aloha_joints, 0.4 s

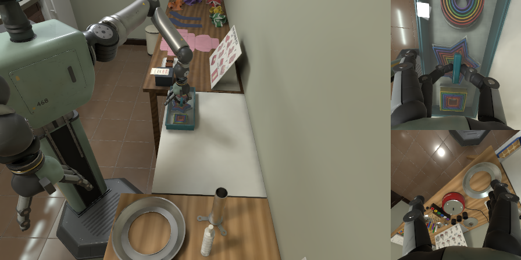R joints 145 38 -126 121 -70 36 76, 439 -207 354, 0 0 -100, 0 100 0, 126, tips 0 -75 145, 23 74 147, 0 74 147, -23 74 147. L joints 63 111 -98 121 -64 -15 -44, 172 577 62, -12 15 -98, 79 62 -1, 8, tips 0 15 142, 23 -80 145, 0 -11 144, -23 -87 141. Torso joints 770. Base. Camera 861 -241 896, -41 58 -70, 79 61 5
[1.093, 1.946, -1.711, 2.114, -1.116, -0.269, -0.765, 0.07, 0.000, 0.015, 0.142, 0.023, -0.080, 0.145, 0.000, -0.011, 0.144, -0.023, -0.087, 0.141, 2.524, 0.669, -2.198, 2.120, -1.227, 0.622, 1.326, 1.00, 0.000, -0.075, 0.145, 0.023, 0.074, 0.147, 0.000, 0.074, 0.147, -0.023, 0.074, 0.147, 0.770, 0.000, 0.000, 0.000]

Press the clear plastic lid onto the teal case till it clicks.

[1.125, 1.964, -1.696, 2.134, -1.172, -0.249, -0.761, 0.00, 0.000, 0.006, 0.140, 0.023, -0.080, 0.145, 0.000, 0.003, 0.140, -0.023, -0.087, 0.141, 2.530, 0.674, -2.197, 2.123, -1.231, 0.626, 1.324, 1.00, 0.000, -0.075, 0.145, 0.023, 0.074, 0.147, 0.000, 0.074, 0.147, -0.023, 0.074, 0.147, 0.770, 0.000, 0.000, 0.000]
